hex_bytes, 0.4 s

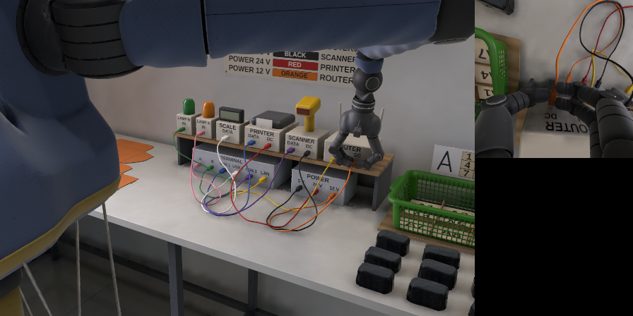R 337 509 1303, -2 99 15, -92 -8 38, 5, tips 0 -16 159, 15 11 158, -15 11 161. Base. Camera 662, 0 35 94, 100 0 0

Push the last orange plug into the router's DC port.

7DD7FB809800800800FFF800800800800800800800800800800800800
